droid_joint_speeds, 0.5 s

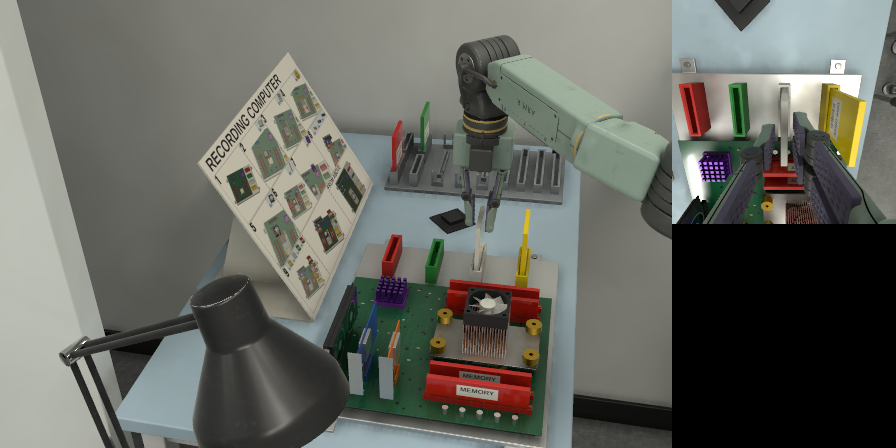R joints -74 99 80 124 77 93 38, 608 72 121, 0 0 -100, -100 0 0, 18. Torso joints 617. Base. Camera 512 1165 809, 24 -81 -54, -97 -25 -5

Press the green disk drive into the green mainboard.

[0.18, 0.08, -0.08, -0.10, -0.12, 0.03, -0.11, 0.82, 0.000, 0.000, 0.000, 0.000]
